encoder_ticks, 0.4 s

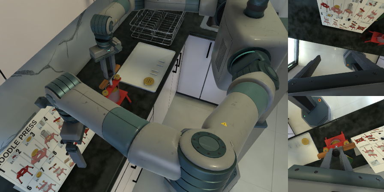R joints 86 14 -79 93 -94 100 127, 598 6 1141, 0 0 -100, 75 66 0, 28. L joints 124 55 -122 96 -72 86 -145, 600 413 1230, 0 0 -100, 0 -100 0, 128. Torso joints 855. Camera 397 749 1891, 3 -64 -77, -100 -6 0
3023,2213,1151,3111,980,3185,3495,28,3464,2679,663,3142,1232,3024,395,128,855

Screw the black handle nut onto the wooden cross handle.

3015,2212,1159,3115,972,3193,3902,19,3464,2678,663,3142,1232,3024,395,128,855
